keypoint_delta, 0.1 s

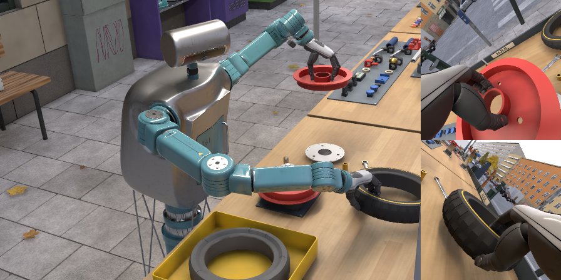R 382 939 1458, 34 92 19, 81 -38 44, 41, tips 14 13 124, 21 69 126, 5 69 126. L 340 737 1957, 0 100 0, -99 0 14, 50, tips 16 -13 124, 22 -79 126, 4 -79 126. Base. Camera 1020, -3 44 90, 100 8 0

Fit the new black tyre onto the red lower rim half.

R494455498525491513498498499t503534492i499477492m500486494 L498498501515500497486499501t502470493i499519497m501511497 B500500500
